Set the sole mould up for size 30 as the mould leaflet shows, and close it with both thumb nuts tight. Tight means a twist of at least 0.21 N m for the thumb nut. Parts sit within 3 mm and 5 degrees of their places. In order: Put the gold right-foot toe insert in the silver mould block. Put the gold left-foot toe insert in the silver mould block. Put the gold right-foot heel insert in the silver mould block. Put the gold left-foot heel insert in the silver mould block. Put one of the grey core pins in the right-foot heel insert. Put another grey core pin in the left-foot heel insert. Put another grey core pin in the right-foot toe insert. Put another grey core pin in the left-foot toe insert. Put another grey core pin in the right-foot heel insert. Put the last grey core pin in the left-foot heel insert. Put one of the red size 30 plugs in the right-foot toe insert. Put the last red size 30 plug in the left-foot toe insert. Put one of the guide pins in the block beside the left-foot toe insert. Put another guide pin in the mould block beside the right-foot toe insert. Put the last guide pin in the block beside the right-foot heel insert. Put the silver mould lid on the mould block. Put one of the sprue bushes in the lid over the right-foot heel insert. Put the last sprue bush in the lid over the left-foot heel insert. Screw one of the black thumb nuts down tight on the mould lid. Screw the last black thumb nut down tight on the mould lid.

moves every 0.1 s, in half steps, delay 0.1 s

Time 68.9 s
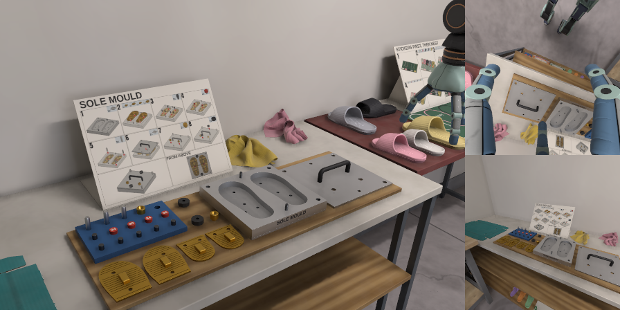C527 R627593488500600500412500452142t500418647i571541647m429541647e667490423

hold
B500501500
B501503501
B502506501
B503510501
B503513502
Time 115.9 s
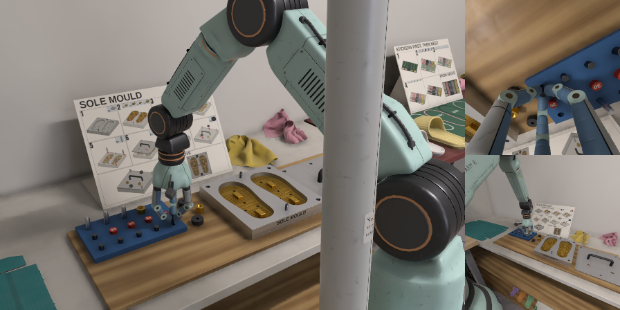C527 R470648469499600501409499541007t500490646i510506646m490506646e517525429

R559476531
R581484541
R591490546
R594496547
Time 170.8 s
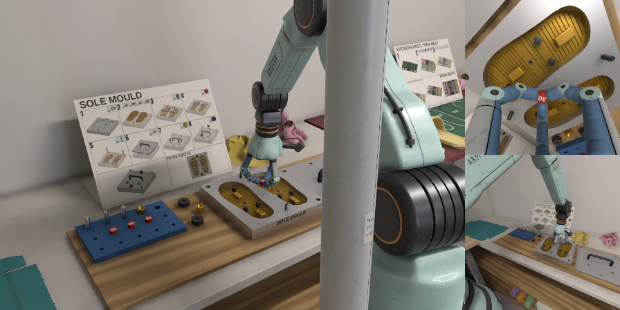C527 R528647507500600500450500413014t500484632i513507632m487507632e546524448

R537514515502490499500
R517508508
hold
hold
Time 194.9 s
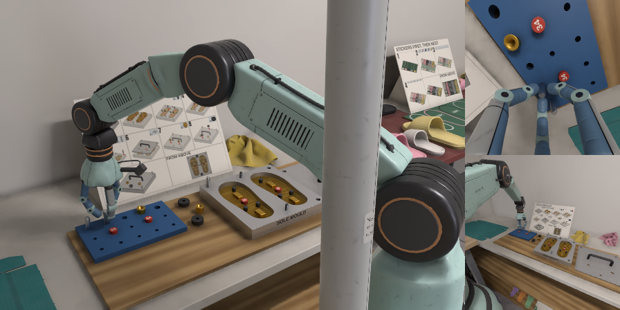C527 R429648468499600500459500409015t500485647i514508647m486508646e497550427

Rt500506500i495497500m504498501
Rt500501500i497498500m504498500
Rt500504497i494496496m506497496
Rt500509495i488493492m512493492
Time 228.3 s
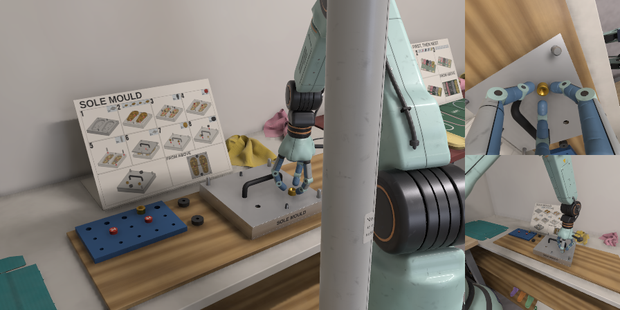C527 R546643500500600501459501409031t500477647i520512646m479512647e554517443

R472458495500498500500
R443462490500496500500
R415468484500494500500
R401480482499492498500
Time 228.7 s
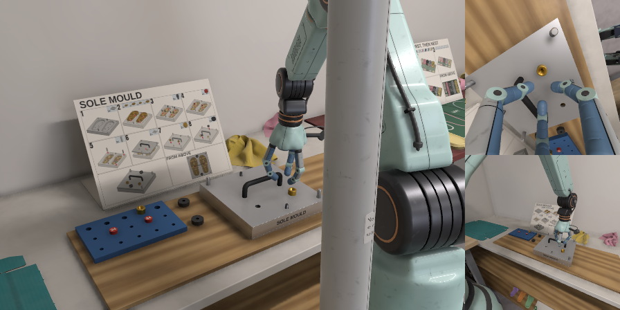C527 R537635499500600501461501408032t500476647i521512647m479512646e552513438

R398492481498492501500
R398498481498492501500
R400500480500492500500
R397500479501492502500
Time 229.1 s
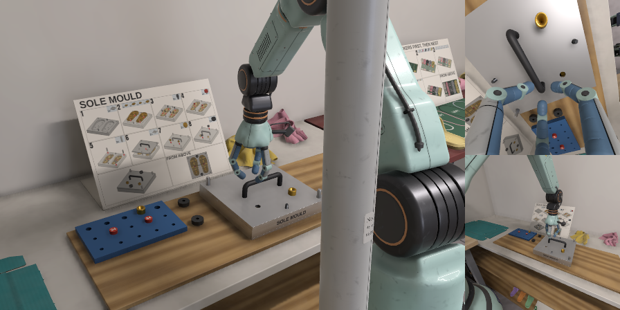C527 R515633494500600501466501406032t500476647i521512647m479512646e543513435

R395500480499492503500
R399500483498492501500
R401500482500492500500
R397500479501492502500
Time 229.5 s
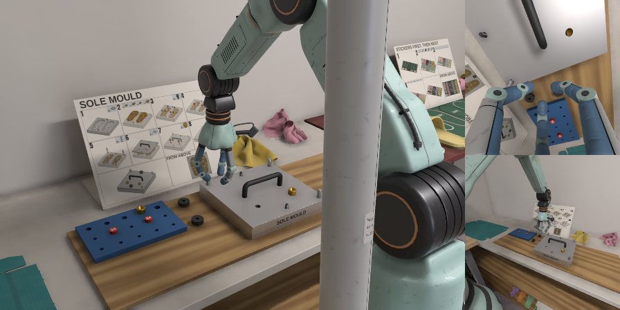C527 R492633490501600500472501404032t500476647i521512647m479512646e533517434

R400500480501492502500
R399502483499492503500
R398506481499492503500
R400512480501492502500
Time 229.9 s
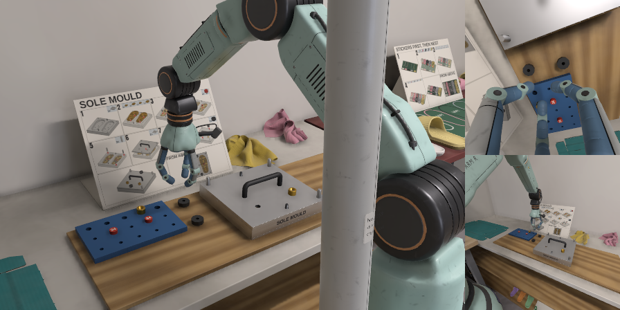C527 R470633486500600500478500403032t500476647i521512647m479512646e523523433

R405522482500492500500
R418540485500494500500
R436552488501496502500
R462550492
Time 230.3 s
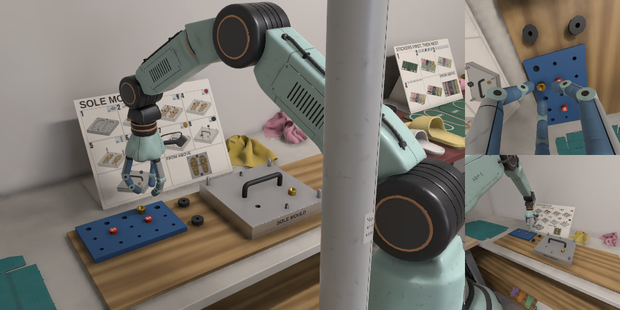C527 R451639482500600500483501401032t500476647i521512647m479512646e511535433

R483540496
R496524500
hold
hold
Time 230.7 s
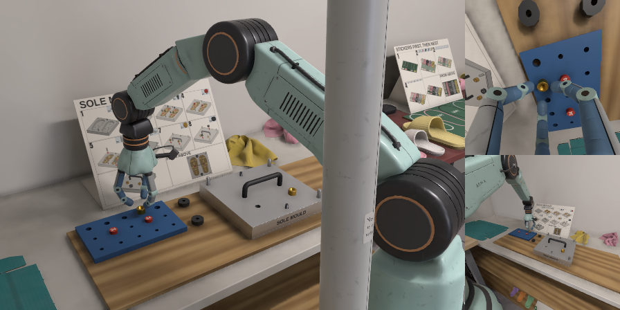C527 R447647481500600501483501401032t500476647i521512647m479512646e507542434

hold
R502510499498498501500
R502522499
R502526499
R499520498t500505500i496497500m504498500
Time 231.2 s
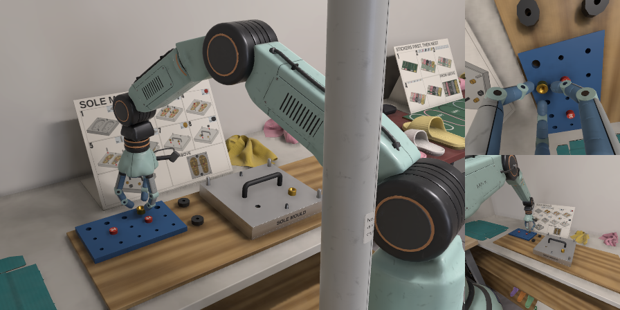C527 R448649481499600500484500401032t500476647i521512647m479512646e507543434

R499512498
Rt500505500i496497500
R500502500t500505500i495498500m504498500
Rt500505500i495498500
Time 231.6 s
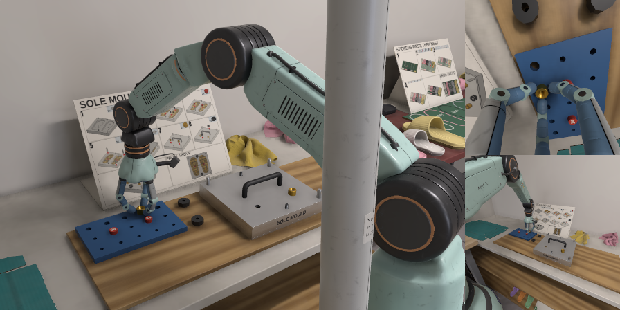C527 R448652481499600500484500401024t500480647i517510647m482510646e506544435

Rt500505500i495498500m504498500
Rt500501499i498499499m501500500
R500500500t500505497i494496496m506497497
R500496500t500509495i489493493m511494494
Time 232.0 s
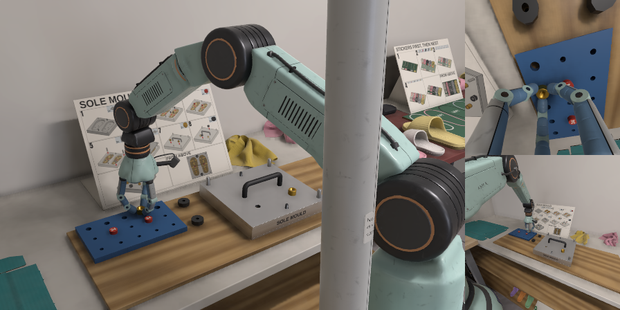C527 R448652481499600500484500401019t500483647i515509647m484509647e506544435

R500488500t500511495i486492492m514492492
R500478500i487492493m513492493
R502472499
R511462500
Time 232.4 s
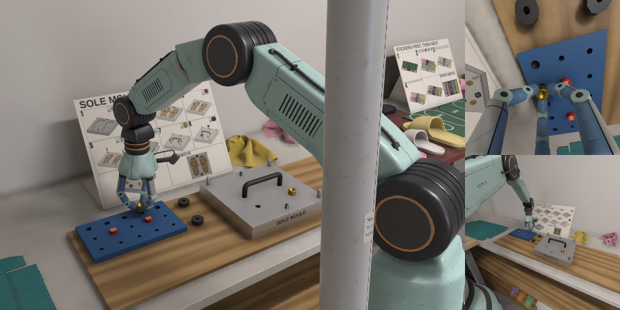C527 R448649481499600500484500401016t500484646i513508646m485508646e506543434

R527454502500502500500
R555454502500506500500
R584462503500510500500
R602474504499510498500
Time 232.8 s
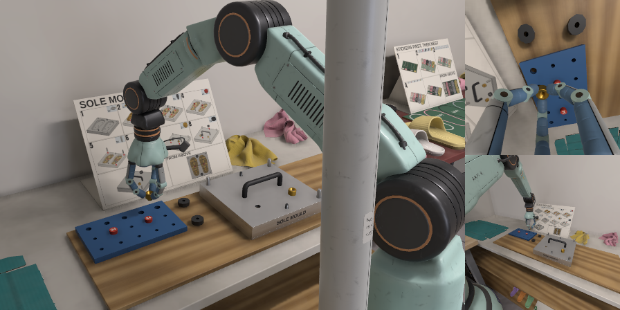C527 R456640481499600500481500402016t500484646i513508646m485508646e512534433

R608486503499510498500
R608496503499510498500
R608500503499512498500
R606500502499512498500
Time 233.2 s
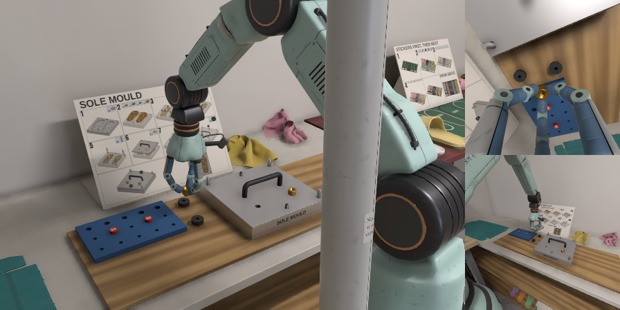C527 R480637482499600500473500404016t500484646i513508646m485508646e524521432

R606500502499510498500
R606500504499510498500
R606502504501512497500
R606508502502512499500
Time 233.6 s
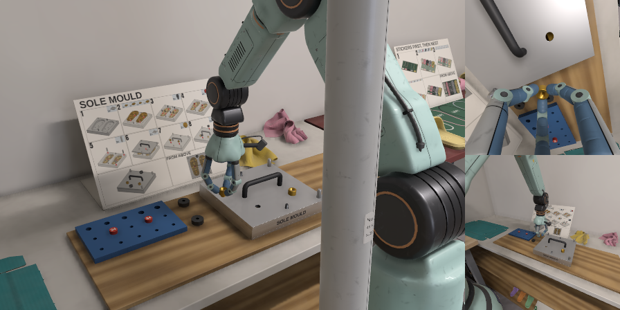C527 R503637483499600500465500406016t500484646i513508646m485508646e535514432

R595512503500510500500
R569518503499506498500
R540520502499504498500
R517514499
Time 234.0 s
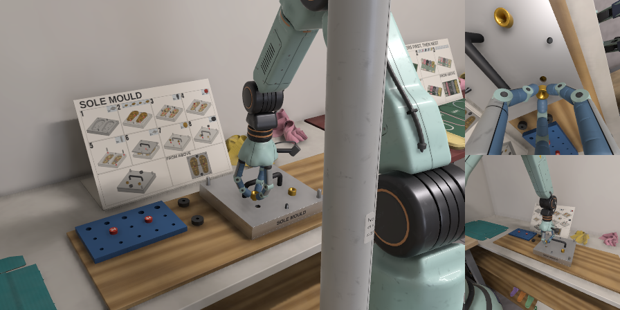C527 R521641484499600500459500409016t500484646i513508646m485508646e543511433

hold
R500500500
hold
R500502500
R500508500
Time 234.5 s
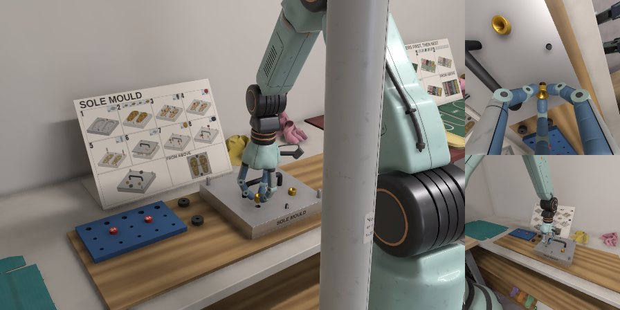C527 R522642484499600500459500409016t500484646i513508646m485508646e544512434

R500514500
R498514501
R498510501
R500508500
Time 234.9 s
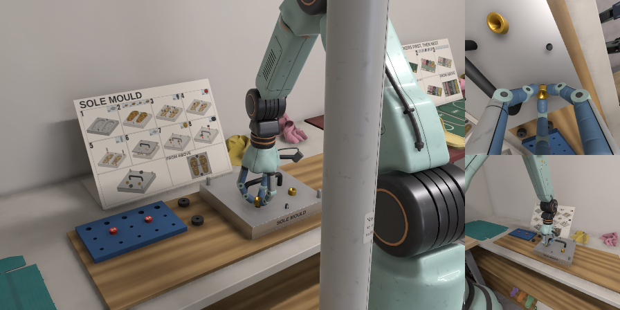C527 R522645484499600500459500409016t500484646i513508646m485508646e543513435

R502508499
R500506500
R500506500
hold
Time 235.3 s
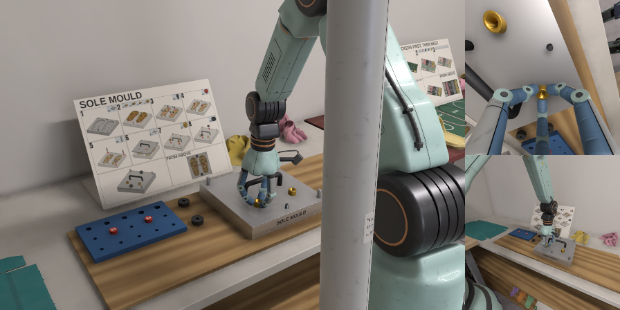C527 R522646484499600500459500409016t500484646i513508646m485508646e543514436

hold
hold
R500500500502502499500t500505498i494496497m507496497
R500500500500504500500t500501500i499500500m501500500
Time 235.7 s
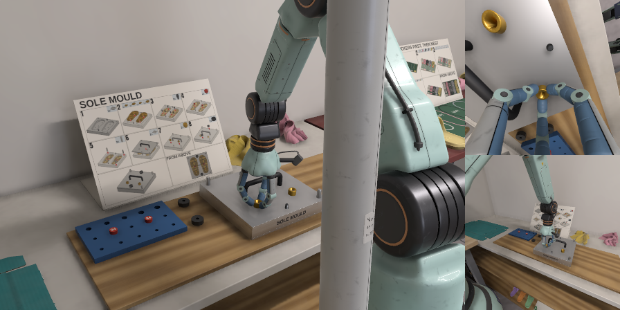C527 R522646484499600500458500409016t500484646i513508646m485508646e542514436

R500500500500502500500t500498500i502501500m498501500
R500498500500498500500t500496500i503502500m496502500
R500496500500496500500t500496500i504502500
R500492500t500497500
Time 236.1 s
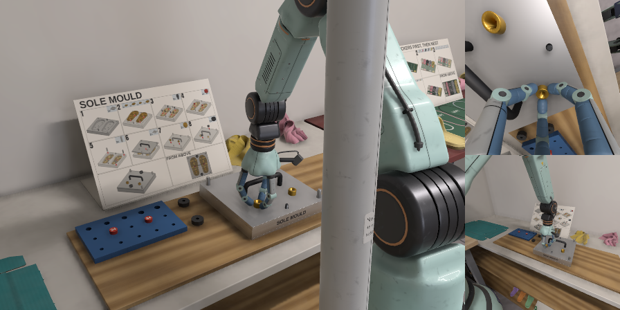C527 R522646483499600501458500409022t500481647i516510646m482510646e542514436

R500484500t500497500i503501500
R498474501t500494500i505503500m496503500
R491460504t500492500i507504500m494504500
R477452508
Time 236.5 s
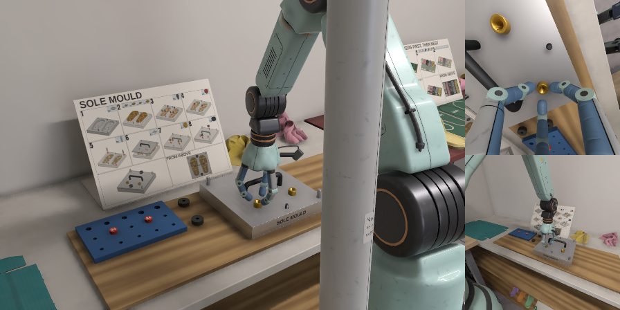C527 R522642484499600501459500409032t500476647i520512646m479512646e543512434

R449452513
R423460518
R406474523
R400488526
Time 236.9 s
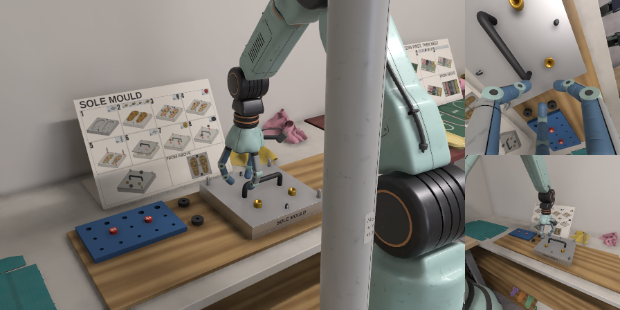C527 R509632487500600501459501409042t500471647i525515647m475514646e541510431

R398498526
R400508526
R404524524
R410538524
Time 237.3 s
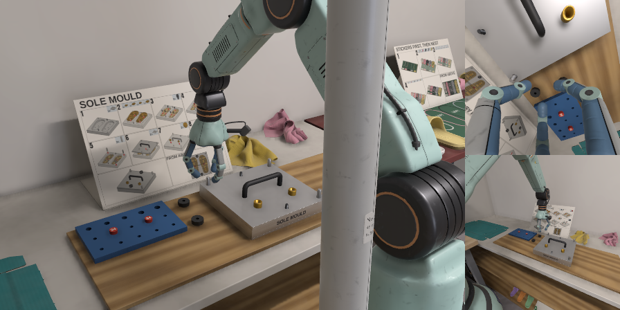C527 R487632492500600500459500409042t500471647i525515647m475514646e531519434

R432556519
R453568512
R476560506
R490546502
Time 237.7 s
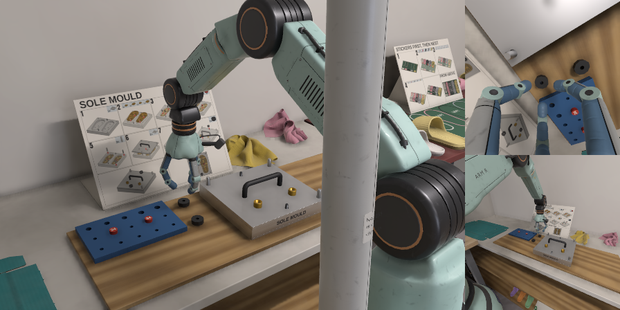C527 R474644496500600500459500409042t500471647i525515647m475514646e521532440

R498524501
hold
hold
R503514501t500501500i499499500
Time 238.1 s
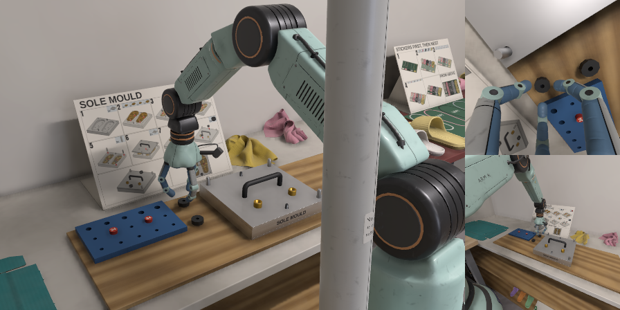C527 R473649496500600501459500409042t500471647i525515647m475514646e519536442

R503528501t500504499i495497498m505497499
R500528500t500501500i499500500m500500501
R500522500t500504499i495497499m504498499
R500514500t500503501i498499501m503499501
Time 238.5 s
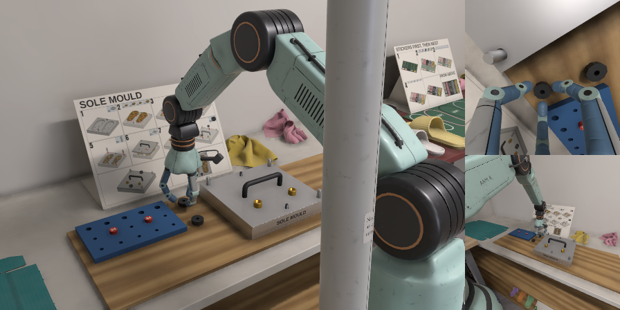C527 R473654496500600500459500409037t500473646i523513646m477513646e518539443

R500508500t500504500i497498500m504498500
Rt500504501i497498501m503498501
Rt500505500i496498500m504497500
Rt500501500i496498500m504497500
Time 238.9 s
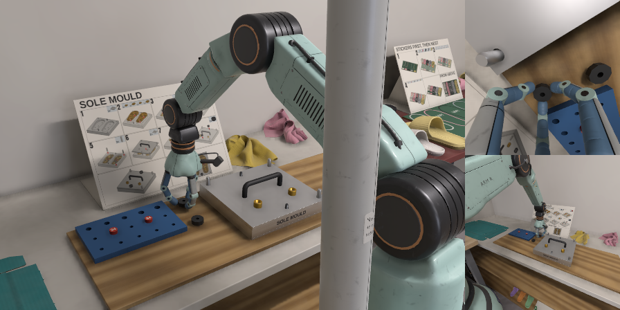C527 R473655496499600501459500409030t500477647i519511647m480512647e518540443

Rt500503498i497498498m504498498
R500500500t500508496i491494495m510494495
R500494500t500513494i486491492m515491491
R500488500t500514494i484491492m516490491
R500480500
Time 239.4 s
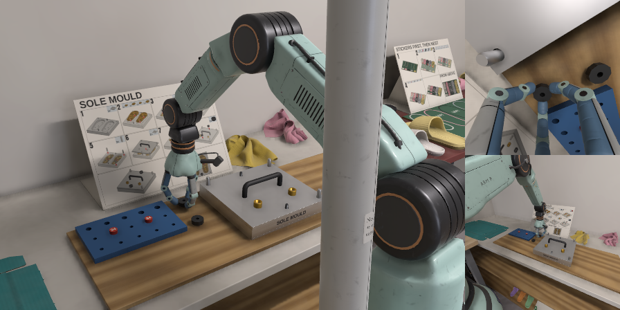C527 R473655496499600501459500409026t500479646i518510646m482511646e518539443

R500472500
R503458503500498500500
R512446508500496500500
R532434523500486500500
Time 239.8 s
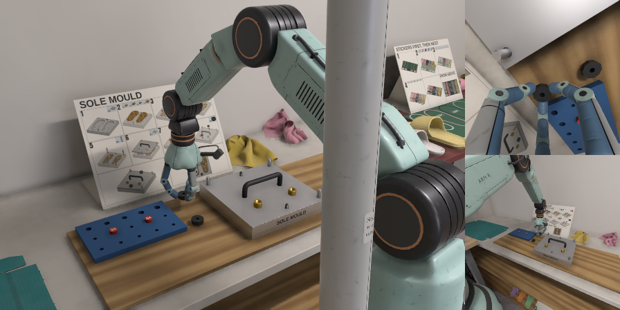C527 R473648496499600501459500409025t500479646i518510646m482511646e519536442

R552434539500476500500
R570450552500468500500
R579472557499464498500
R585488561499462498500
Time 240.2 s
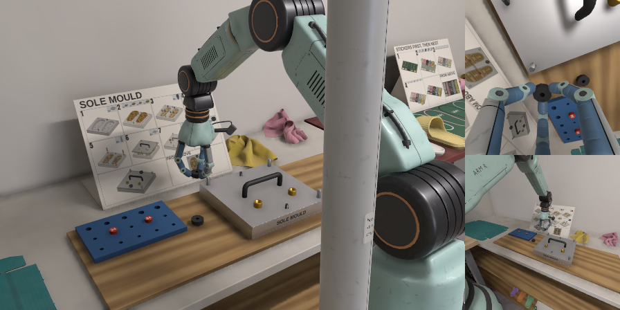C527 R484636504499600501474501403025t500479646i518510646m482511646e527529442

R586498563500462500500
R585504561500462500500
R578508556499464498500i485493493m514489492
R558512543502474499500
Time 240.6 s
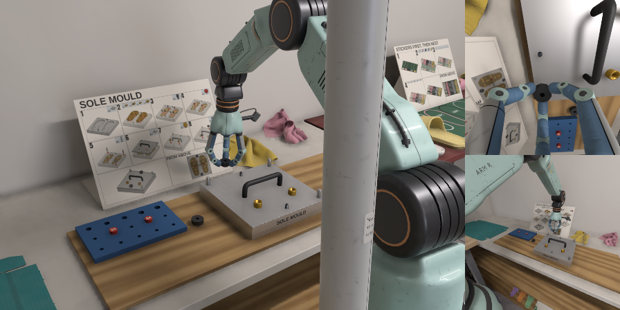C527 R502634517499600500503500400025t500479646i518510646m482511646e536531448

R538516527502484499500
R516510513
hold
R500500500
